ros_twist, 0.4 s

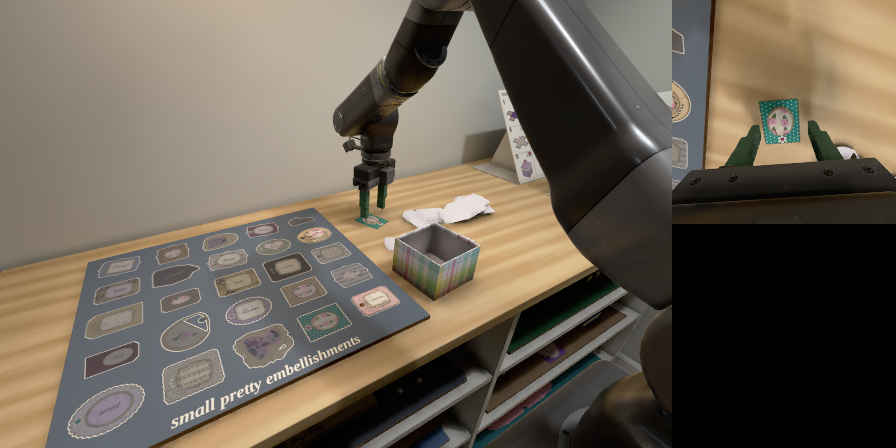R 685 -110 35, 0 0 -100, 34 -94 0, 60. Base. Camera 84 320 403, 77 -41 -49, -48 -88 -1

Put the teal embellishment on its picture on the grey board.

twist: {linear: {x: 0.002, y: 0.009, z: -0.022}, angular: {x: 0.00, y: 0.00, z: -0.01}}
gripper: {position: 0.056}
cmd_vel: {linear: {x: 0.000, y: 0.000}, angular: {z: 0.000}}
